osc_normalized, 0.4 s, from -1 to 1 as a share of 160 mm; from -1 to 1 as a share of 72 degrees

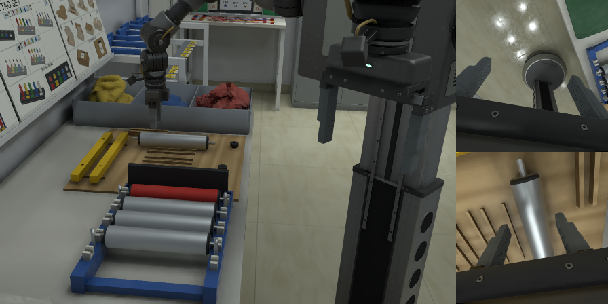R 147 -747 100, 0 0 -100, -73 -68 0, 64. L 564 287 452, 0 0 -100, 0 -100 0, 110. Base. Camera 1097 597 691, -64 -66 -39, -73 68 3

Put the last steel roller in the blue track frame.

[-0.192, 0.214, -0.233, 0.000, 0.000, 0.000, -0.17, 0.000, 0.000, 0.000, 0.000, 0.000, 0.000, -1.00, 0.000, 0.000, 0.000]
